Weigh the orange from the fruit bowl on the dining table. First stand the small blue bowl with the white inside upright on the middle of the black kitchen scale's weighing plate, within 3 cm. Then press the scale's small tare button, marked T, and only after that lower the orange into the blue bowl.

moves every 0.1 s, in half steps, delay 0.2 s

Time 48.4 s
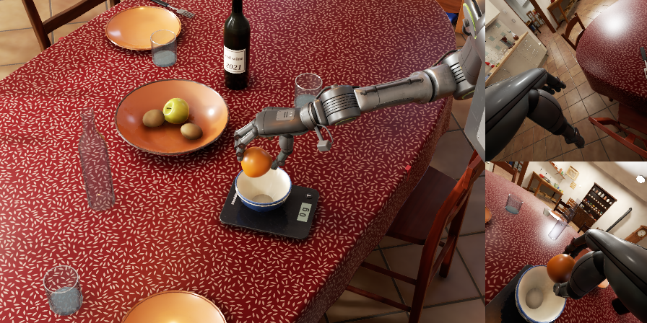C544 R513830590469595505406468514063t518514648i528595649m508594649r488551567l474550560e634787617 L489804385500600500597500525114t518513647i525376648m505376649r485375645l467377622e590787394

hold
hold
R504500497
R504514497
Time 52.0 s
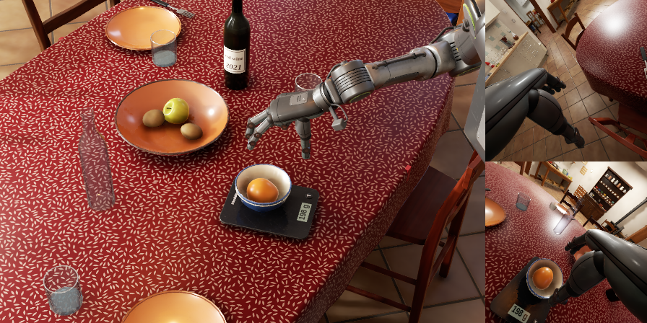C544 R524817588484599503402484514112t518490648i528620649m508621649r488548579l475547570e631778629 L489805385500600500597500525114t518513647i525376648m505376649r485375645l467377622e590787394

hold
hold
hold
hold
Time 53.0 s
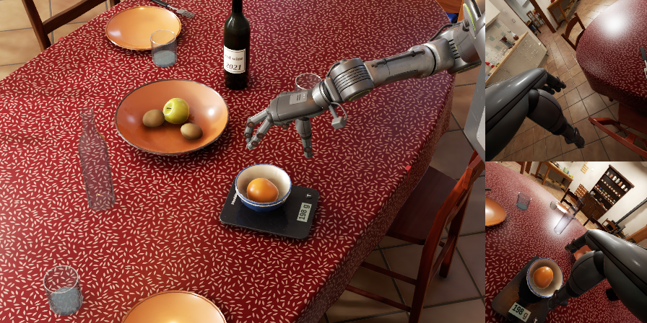C544 R524817588485599503402485514114t518487647i528621650m508625649r489548579l474546571e631777630 L489805385500600500597500525114t518513647i525376648m505376649r485375645l467377622e590787394

done
